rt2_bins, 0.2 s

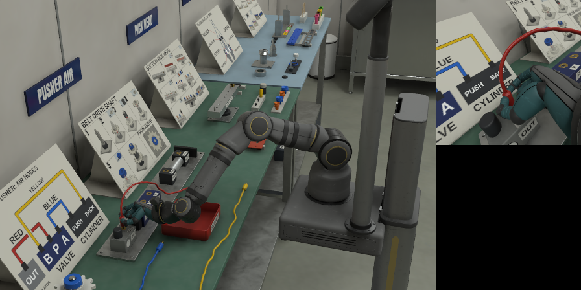R 613 357 78, 72 58 -38, 62 -78 0, 2, tips 16 28 90, 16 48 92, 5 38 52. Camera -167 1662 1058, 30 -84 -44, -94 -33 -2

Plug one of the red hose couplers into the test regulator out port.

0 127 129 125 128 128 128 254 128 129 127 128 127 127 128 128 128
